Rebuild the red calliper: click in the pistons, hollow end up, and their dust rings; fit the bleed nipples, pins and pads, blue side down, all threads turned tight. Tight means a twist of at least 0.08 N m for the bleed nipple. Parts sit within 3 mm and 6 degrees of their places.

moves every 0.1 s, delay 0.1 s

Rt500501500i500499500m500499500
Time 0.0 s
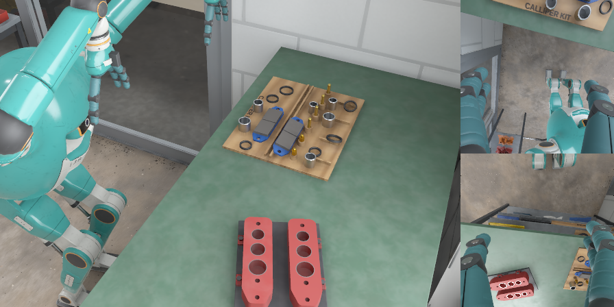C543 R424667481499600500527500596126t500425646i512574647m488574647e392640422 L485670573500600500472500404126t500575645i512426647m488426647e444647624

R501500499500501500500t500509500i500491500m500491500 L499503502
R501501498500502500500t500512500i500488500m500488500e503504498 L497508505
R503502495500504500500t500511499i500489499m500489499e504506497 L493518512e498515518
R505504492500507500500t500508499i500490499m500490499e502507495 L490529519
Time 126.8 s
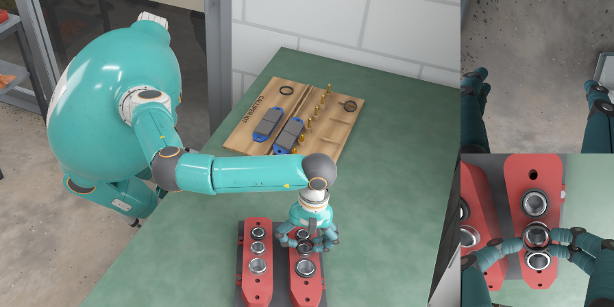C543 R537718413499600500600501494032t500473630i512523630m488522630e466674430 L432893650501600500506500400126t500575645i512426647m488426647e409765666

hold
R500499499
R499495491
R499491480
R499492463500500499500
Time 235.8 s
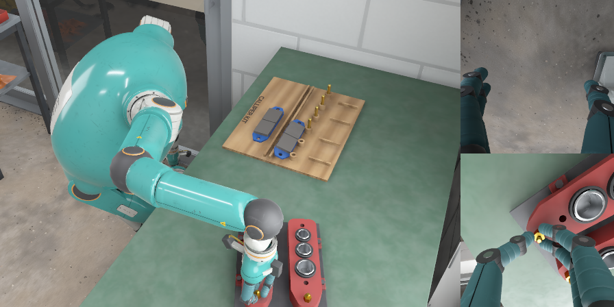C543 R508717384499600500564500577004t500488646i512510647m488510647e447668423 L434893644501600500509500400126t500575645i512426647m488426647e411765660

R499500501500559500500t500513494
R500500501500559500500m500488495
R500500501500559500500i500491496
R500500501500558500500t500511495i500493497m500490496
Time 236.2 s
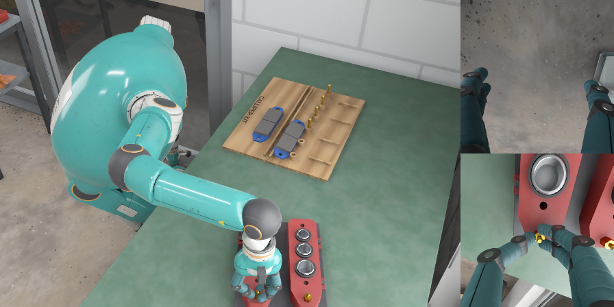C543 R508717384500600501600500502002t500489645i512508646m488509646e446667424 L434893644501600500509500400126t500575645i512426647m488426647e411765660

R500500501500558500500t500512495i500492497m500489496
R501500501500559499500t500513494e499498501
R501500501500559499500
R501500501500558500500m500489495
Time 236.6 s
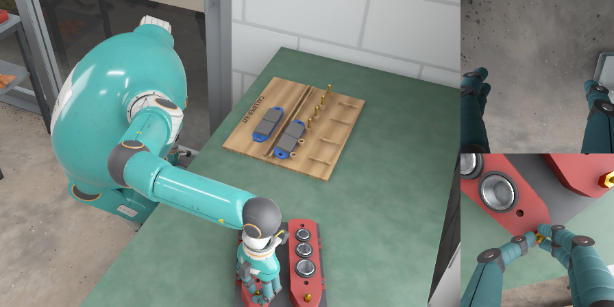C543 R509717385500600500566500425002t500489645i512508646m488509647e446665425 L434893644501600500509500400126t500575645i512426647m488426647e411765660

R501500501500558500500
R502500500500559500500
R502500500500559500500
R501500500500559499500
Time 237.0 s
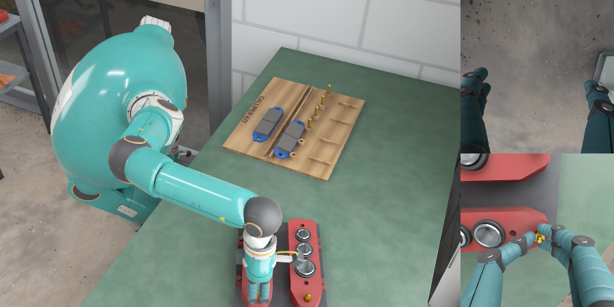C543 R509717385500600500486500401002t500489645i512508646m488509647e447663426 L434893644501600500509500400126t500575645i512426647m488426647e411765660

R501500499500558499500
R501500499500558500500e503498501
R501500499500559500500
R501500498500559499500
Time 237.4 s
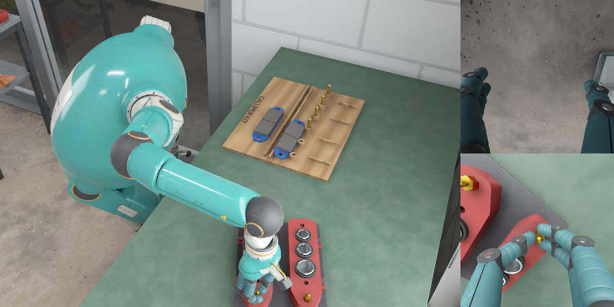C543 R510717385500600499416500446002t500490645i512508646m488509647e448661427 L434893644501600500509500400126t500575645i512426647m488426647e411765660

R500500498500558499500
R500500498500554500500
R500500499500535500500
hold
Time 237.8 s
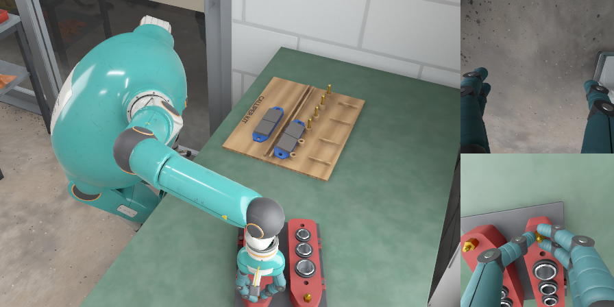C543 R510717384500600499403500523002t500490645i512508646m488509647e449659428 L434893644501600500509500400126t500575645i512426647m488426647e411765660

Rt500511495i500494497
R500500500500500500500t500509496i500495498m500491496
hold
Rt500507497i500496498m500493497
R500500500500498500500t500502499i500499499m500498499
R500500500500496500500t500499500i500501500m500501500
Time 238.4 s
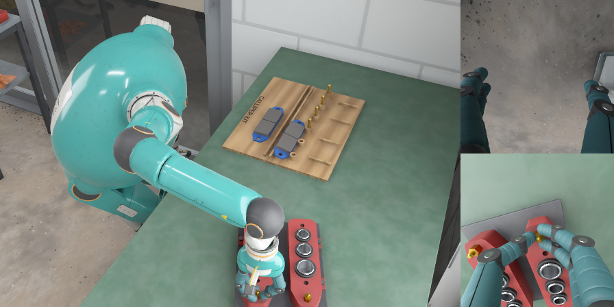C543 R510717384500600499404500528002t500489645i512508647m488509647e449658428 L434893644501600500509500400126t500575645i512426647m488426647e411765660

R500500500500495500500t500498500i500502500m500502500
R500499500500493500500t500497500i500503500m500503500
R499499500500474500500t500496500i500504500m500504500
R499500501500453500500t500494500i500509500m500509500
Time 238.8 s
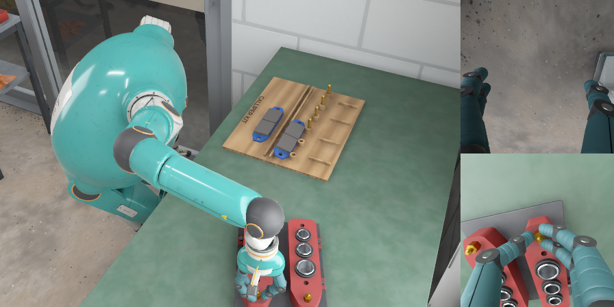C543 R510717384500600499402500522006t500487646i512510647m488511647e449659428 L434893644501600500509500400126t500575645i512426647m488426647e411765660

R499500501500443500500t500495500m500509500
R500500501500441500500i500504500m500505500
R500500501500441500500m500501500
R499500501500441501500m500499500e496508496
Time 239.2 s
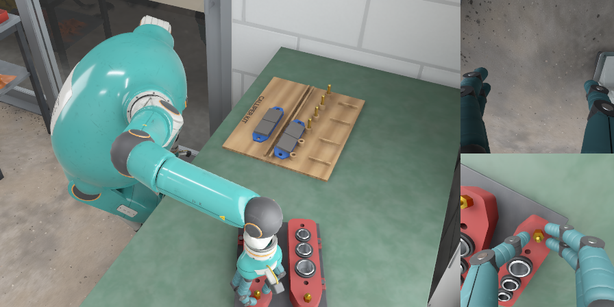C543 R509717384501600500415500447021t500481646i512518647m488520647e448660427 L434893644501600500509500400126t500575645i512426647m488426647e411765660

R499500501500440500500
R499500501500440500500
R499500500500441500500
R499500499499441500500
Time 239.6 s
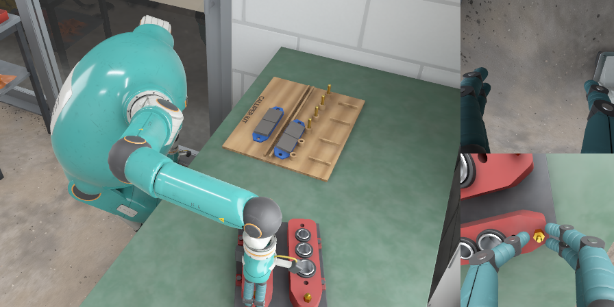C543 R509717385501600500487500401021t500481646i512518647m488519647e446663425 L434893644501600500509500400126t500575645i512426647m488426647e411765660

R499500499500441500500
R499500500500441501500
R500500499500441501500
R500500499500440500500e500507497
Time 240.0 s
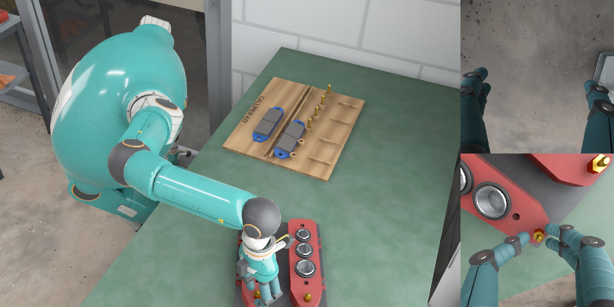C543 R509717385501600501559500419021t500481646i512518647m488519647e446665425 L434893644501600500509500400126t500575645i512426647m488426647e411765660

R500500499500440500500
R500500499500441500500
R500500499500441500500
R500500499500441500500
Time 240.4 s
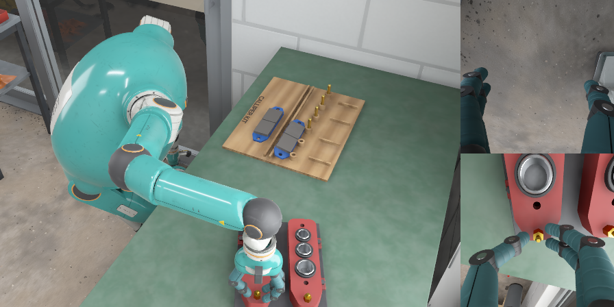C543 R509717384500600501600500494021t500481646i512518647m488519647e446667424 L434893644501600500509500400126t500575645i512426647m488426647e411765660

R500500499499441500500
R501500499499441500500
R501500500500440501500e502507497
R502500500500440501500
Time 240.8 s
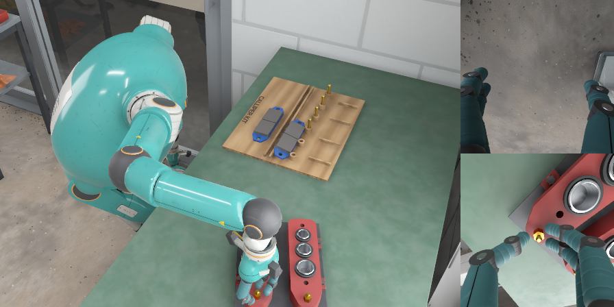C543 R509717384500600500561500580021t500481646i512518647m488519647e446668423 L434893644501600500509500400126t500575645i512426647m488426647e411765660

R502501499500441500500
R501501499500445500500
R501500500500465500500
R500500500500487500500
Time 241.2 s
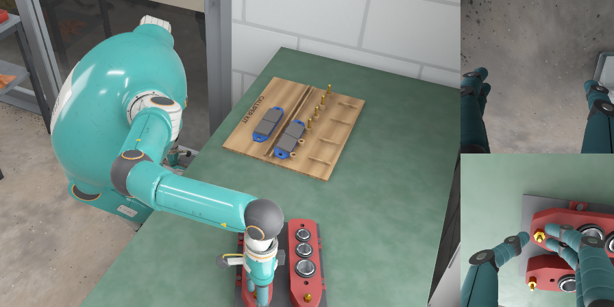C543 R509717383500600500479500598021t500481646i512518647m488519647e447670423 L434893644501600500509500400126t500575645i512426647m488426647e411765660

R500500500
hold
R500500500500499500500t500504500i500496500m500496500
R500500500500495500500t500505500i500495500m500495500
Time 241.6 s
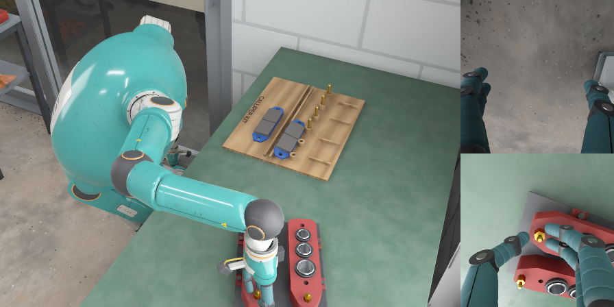C543 R509717383500600500468500595021t500481646i512518647m488519647e447670423 L434893644501600500509500400126t500575645i512426647m488426647e411765660

R500501500500493500500t500505500i500495500m500495500
Rt500505500i500495500m500495500
Rt500505500i500495500m500495500
R500500500500501500500t500505500i500495500m500494500
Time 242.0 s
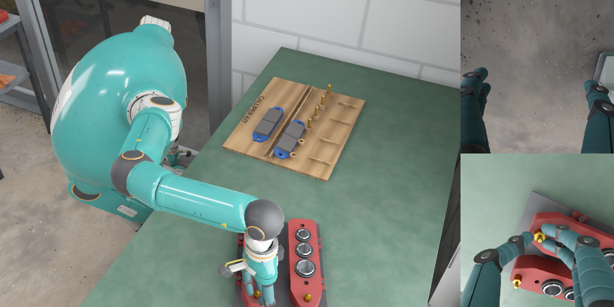C543 R509718384500600500462500592010t500486646i512513647m488513647e447670422 L434893644501600500509500400126t500575645i512426647m488426647e411765660

R500500500500502500500t500501500i500494500m500494500
R500500500500502500500i500493499m500499499
R500500500500505500500t500502499i500497499m500498499
R500500499500524500500t500508497i500495497m500495498
